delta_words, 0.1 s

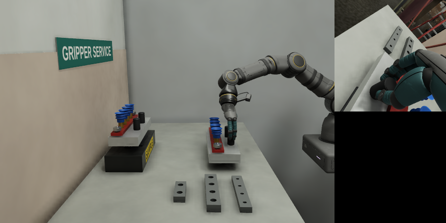R 221 318 1112, 0 100 0, -17 0 -98, 15, tips 13 24 104, 21 50 105, 6 54 105. Base. Camera 413, -1 20 98, 100 3 0

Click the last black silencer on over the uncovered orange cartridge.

R down 1 close 15t504524491i497487495m499488495
